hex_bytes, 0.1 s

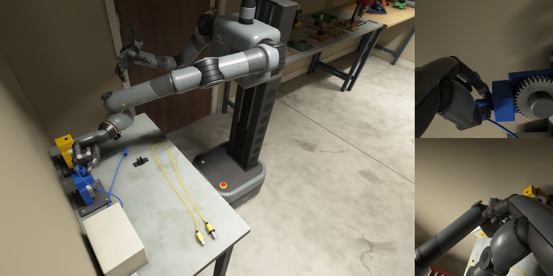R -262 474 894, 69 3 -73, -73 10 -68, 96, tips 17 -13 122, 29 106 124, 6 107 125, -18 107 121. L -363 629 493, 11 42 -90, 92 31 25, 0, tips 12 -37 122, 25 -60 125, 6 -45 64, -14 -43 57. Base. Camera 769, 3 69 72, 100 -5 0

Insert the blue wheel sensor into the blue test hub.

8008008008008008000008008008008008008008008008008008008007CE7EC7E2800800800FFA800800800800800800800800800800800800800800800
